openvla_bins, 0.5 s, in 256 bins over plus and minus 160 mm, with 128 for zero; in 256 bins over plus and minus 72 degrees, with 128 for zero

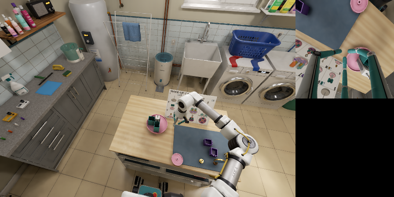R 233 202 1012, -1 61 79, -99 -13 9, 24, tips 0 -18 200, 16 9 199, -16 9 200. Base. Camera 1111, 0 -63 -78

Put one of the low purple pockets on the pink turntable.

214 166 122 127 130 130 35 128 128 128 128 128 128 128 128 128 128 128 128
